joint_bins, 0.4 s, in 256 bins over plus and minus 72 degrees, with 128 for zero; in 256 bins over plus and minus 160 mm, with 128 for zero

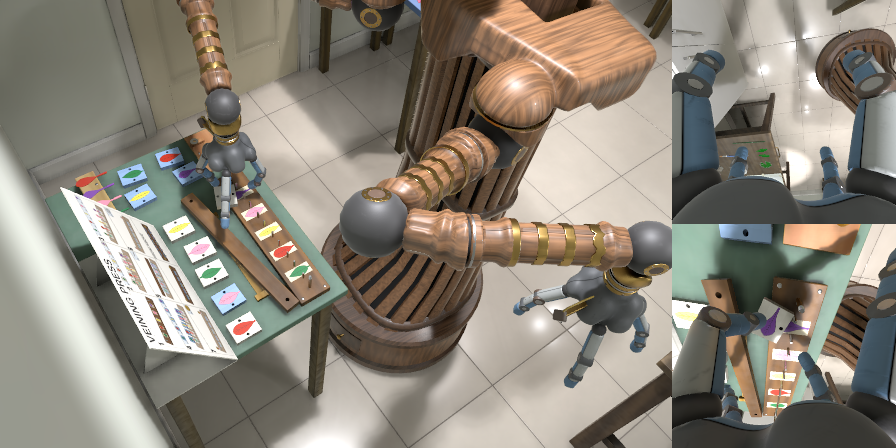R joints 48 98 -109 127 85 -70 -70, 527 -173 80, 0 0 -100, -86 52 0, 74, tips 0 -47 179, 145 0 159, 0 47 179, -145 0 159. L joints 14 107 72 132 -115 -91 -17, 148 626 345, 0 0 -100, 68 -74 0, 195, tips 0 110 179, 110 0 179, 0 -110 179, -110 0 179. Torso joints 279. Camera 831 803 1383, -31 -47 -83, -88 48 6

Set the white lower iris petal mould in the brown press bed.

128 126 130 124 129 126 185 99 128 128 128 128 128 128 128 128 128 128 128 128 128 128 128 128 128 128 128 255 128 128 128 128 128 128 128 128 128 128 128 128 127
